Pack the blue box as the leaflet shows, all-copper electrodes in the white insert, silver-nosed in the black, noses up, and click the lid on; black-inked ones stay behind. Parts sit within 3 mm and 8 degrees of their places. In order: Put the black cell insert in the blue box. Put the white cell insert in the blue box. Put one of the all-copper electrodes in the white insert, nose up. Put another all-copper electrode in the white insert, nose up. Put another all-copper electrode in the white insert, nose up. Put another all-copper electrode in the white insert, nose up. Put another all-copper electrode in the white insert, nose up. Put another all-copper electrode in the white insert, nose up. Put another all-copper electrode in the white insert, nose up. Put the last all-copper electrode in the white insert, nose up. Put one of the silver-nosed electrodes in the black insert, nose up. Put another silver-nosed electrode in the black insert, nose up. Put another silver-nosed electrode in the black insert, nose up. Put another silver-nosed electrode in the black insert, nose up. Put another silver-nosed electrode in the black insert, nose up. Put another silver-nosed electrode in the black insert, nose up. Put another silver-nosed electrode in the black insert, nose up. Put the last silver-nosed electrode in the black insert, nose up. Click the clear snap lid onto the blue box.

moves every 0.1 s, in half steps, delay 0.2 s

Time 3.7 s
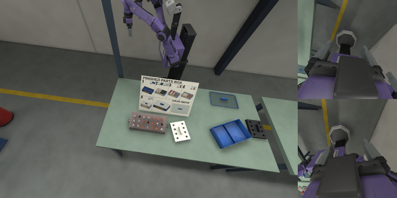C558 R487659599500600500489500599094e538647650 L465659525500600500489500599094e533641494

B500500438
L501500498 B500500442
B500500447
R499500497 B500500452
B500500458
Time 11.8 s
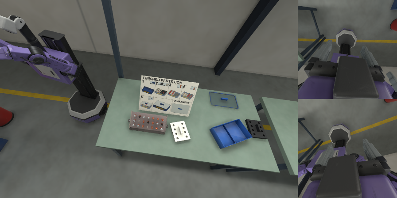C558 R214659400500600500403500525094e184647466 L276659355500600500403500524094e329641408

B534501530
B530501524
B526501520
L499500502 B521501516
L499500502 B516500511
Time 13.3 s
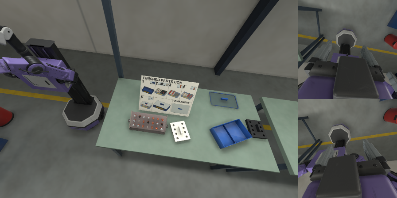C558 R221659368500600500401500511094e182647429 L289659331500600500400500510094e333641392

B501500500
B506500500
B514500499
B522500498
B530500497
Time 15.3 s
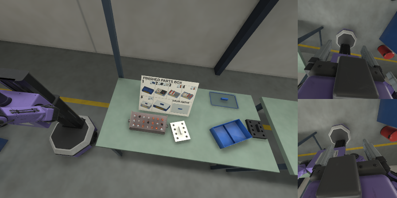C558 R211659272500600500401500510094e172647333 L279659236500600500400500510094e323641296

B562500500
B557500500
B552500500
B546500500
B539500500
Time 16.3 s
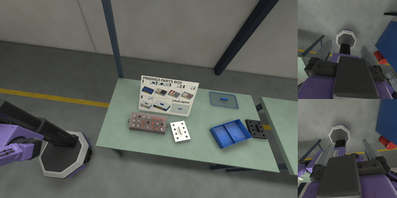C558 R206659225500600500401500510094e167647286 L274659189500600500400500510094e319641250

B504500505
B509500509
B514500514
B518500517
B522500521
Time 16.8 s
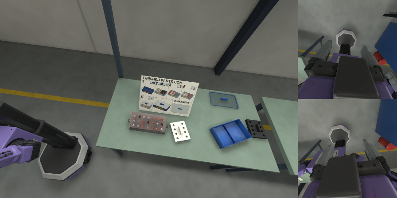C558 R207659222500600500400500509094e167647280 L276658187500600499400500508094e320641247

B526500524
B530501529
R502500497 B535501533
B539501536
L504502498 B543501538
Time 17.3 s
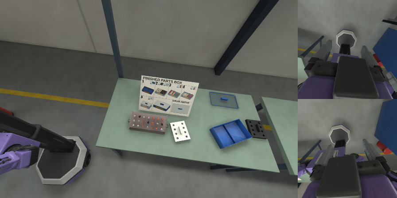C558 R215659201500600500400500499094e169647256 L287659172500600500400500498094e324641237

B546502543
B550502546
B553502549
B556503551
B559503555
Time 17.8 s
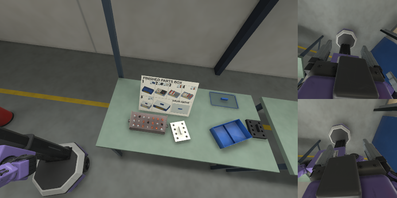C558 R230659172500600500401500485094e178647216 L305659154500600500401500484094e334641222

R503500499 L503500499 B562503557
B565503559
B568504563
B570504564
B572505566
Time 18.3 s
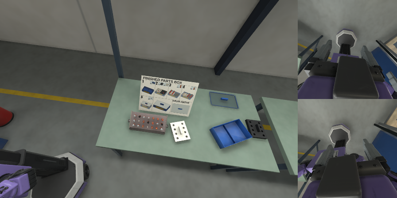C558 R262659129500600500407500463094e199647164 L339659129500600500407500462094e351641203

B573505567
B575505568
B576505568
B577505570
B578505571
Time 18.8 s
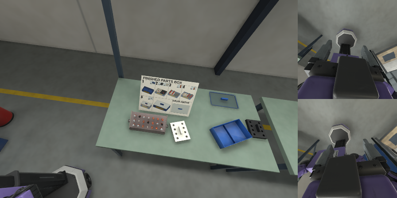C558 R302659097500600500418500443094e238647112 L377659113500600500418500443094e374641187

B579506572
B579506573
B579506571
B579505570
B578506571
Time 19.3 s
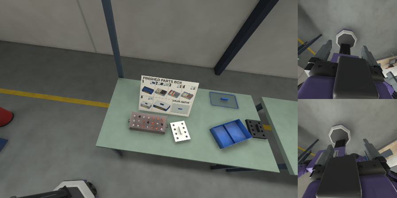C558 R358659070500600500436500423094e291647068 L426659106500600500436500423094e404641177

B577506571
B577505569
B576505566
B574505568
B572505567
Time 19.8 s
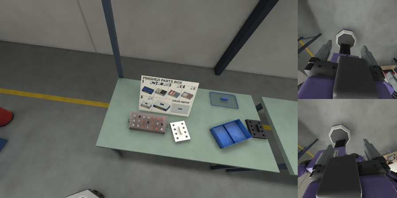C558 R417659059500600500457500410094e353647040 L474659111500600500458500409094e434641174

B571505564
B569505562
B566504559
B563504555
B561504554
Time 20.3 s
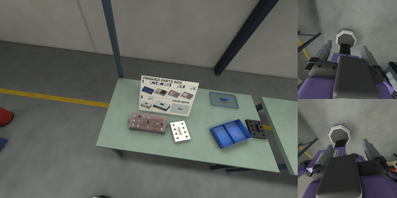C558 R473659064500600500481500402094e414647030 L515659128500600500481500402094e461641179

B558504551
B555503547
B551503543
B548502540
B544502536
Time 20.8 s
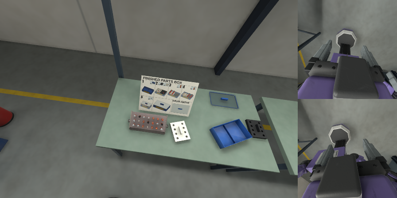C558 R517659077500600500500500400094e465647032 L546659148500600500501500400094e482641187

B541502533
B537501530
B533501525
B528501522
L497498498 B524501519
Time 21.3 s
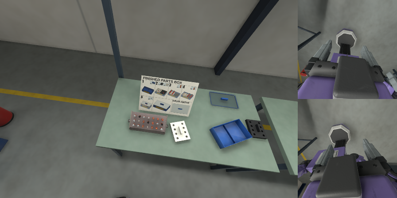C558 R548659093500600500515500401094e499647039 L566659168500600500516500401094e495641195

R497498498 L497498498 B520500514
R497500498 B516500511
L499500497 B512500509
R497500498 B507500507
B503500504
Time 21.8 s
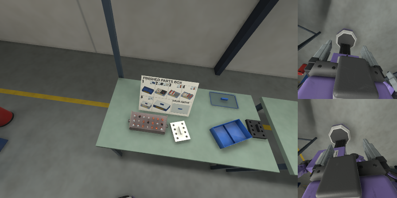C558 R560659100500600500521500402094e514647044 L574659176500600500522500402094e502641199

B504500502
B509500502
B516500501
B523500500
B530500497
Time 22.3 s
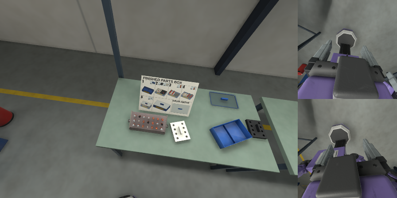C558 R563659102500600500522500402094e519647045 L576658177501600500523500403094e505641201

B537500496
B543500495
B548499496
B553499496
B559499497
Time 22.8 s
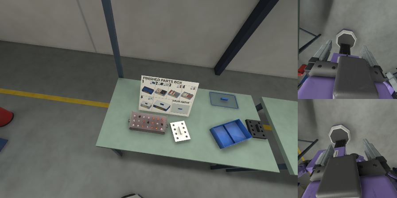C558 R580659106500600500522500402094e538647049 L593659181500600500523500403094e525641205

B563499498
B567499498
B570499499
B572499500
B574499500
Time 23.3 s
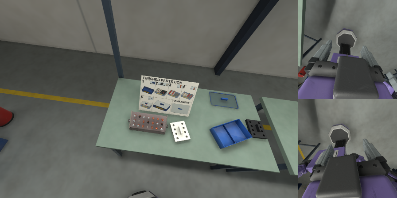C558 R612659112500600500521500402094e570647056 L625659187500600500522500402094e558641212

B576500501
B576500501
B576500500
B575500499
B574500500
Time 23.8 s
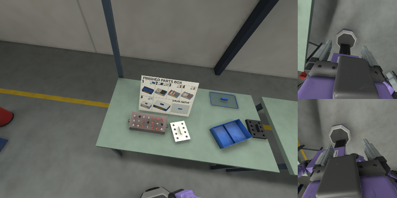C558 R654659121500600500521500402094e608647064 L668659196500600500522500402094e596641220

B572500499
B570500499
B567500499
B563500500
B558500500
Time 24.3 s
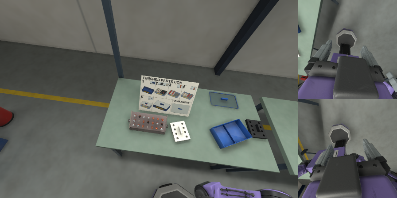C558 R690659128500600500521500402094e644647072 L704659204500600500521500402094e633641227

B553500500
B547500499
B542500499
B536500500
B530500500
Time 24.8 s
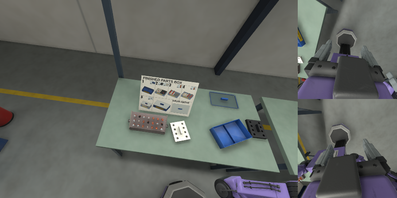C558 R714659133500600500521500402094e670647077 L729659209500600500521500402094e659641233

B523500500
B516500500
B509500500
hold
hold
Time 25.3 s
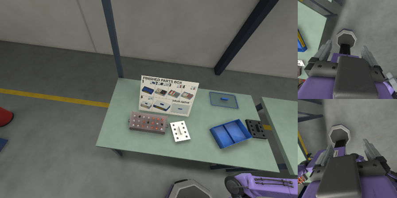C558 R727659136500600500520500402094e681647079 L741659211500600500521500402094e670641235

hold
hold
hold
hold
R500496500 L500496500
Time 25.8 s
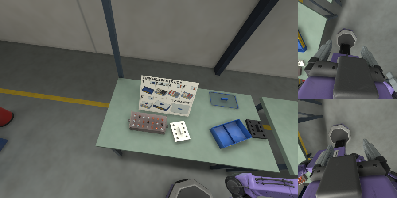C558 R727659135500600500520500402094e681647079 L741659211500600500521500402094e670641235

R500488500e500488500 L498488499e500488500
R500476500e500476500 L500476500e500476500
R500464500e501464498 L500464500e499462502
R497454501e501454498 L500454500e500454500
R497444501e499446502 L500444500e501450498
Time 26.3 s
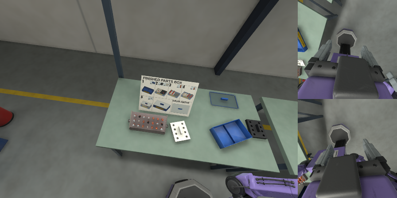C558 R727657136500600500521500402094e681644080 L741657211500600500521500402094e670638235

R500434500e494438506 L500434500e506448494
R500432500e493436508 L500432500e507448495
R500436500e495438504 L499436502e504446498
R500442500e499442502 L500442500e500444500
R500444500e500444500 L500444500e500444500
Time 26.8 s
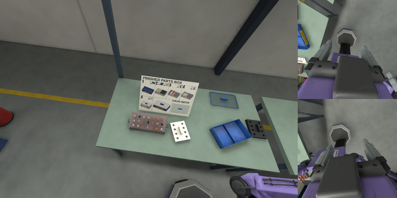C558 R727644136500600500521500402094e680632081 L741644211500600500521500402094e671628234

R500444500e500444500 L500444500e500444500
R500444500e500444500 L500442500e500446500
R500446500e500444500 L500444500e500444500
R500444500e500444500 L500444500e500444500
R500446500e501446498 L500446500e499444502
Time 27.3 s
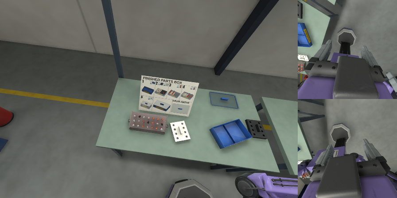C558 R727632135500600500521500402094e680620081 L741631211500600500521500402094e671616234

R500444500e500444500 L500444500e500444500
R499446502e501446498 L500446500e499444502
R499444502e500444500 L500444500e500444500
R499442502e500444500 L499442502e500444500
R500442500e500444500 L499442502e501444498
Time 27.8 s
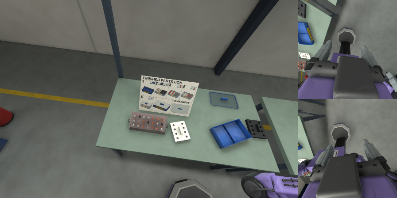C558 R727620136500600500521500402094e680609081 L741620211500600500521500402094e671605235

R500446500e501446498 L500446500e498444499
R500444500e500446500 L500444500e500444500
R500446500e498446499 L500446500e499444502
R498444499e498444499 L500444500e500446500
R498446499e498446499 L500446500e500444500
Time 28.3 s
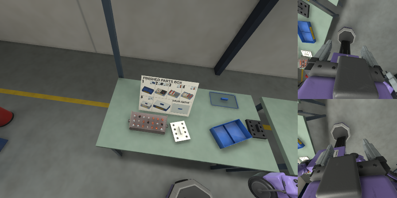C558 R727609136500600500521500402094e680597081 L741609211500600500521500402094e671593234

R500446500e501446498 L500446500e500444500
R500444500e500444500 L500444500e500444500
R500446500e501444498 L500446500e499444502
R500450500e503448495 L499450502e495442504
R499460502e508458491 L499460502e492444507
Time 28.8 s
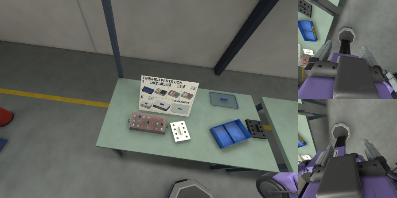C558 R727598135500600500521500402094e680586081 L741597211500600500521500402094e671582234

R500472500e507470492 L500472500e493458505
L500486500
hold
L500498500
hold
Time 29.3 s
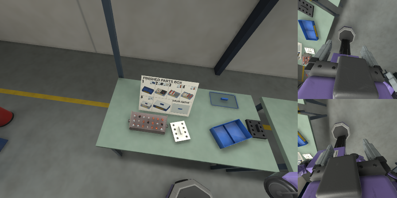C558 R727592135500600500521500402094e681580079 L741592211500600500521500402094e670574235

R499498502
hold
hold
L500508512500506500500
L504520525500512500500
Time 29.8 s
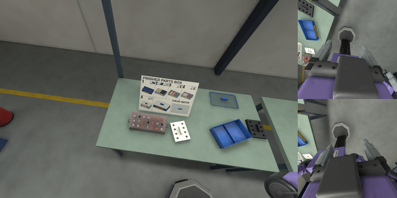C558 R727592136500600500521500402094e681580079 L741592211500600500521500402094e670574235

L508538551500522500500
L511554573500532500500
L511570592500540500500
L510582606500546500497
L508588609500550500500
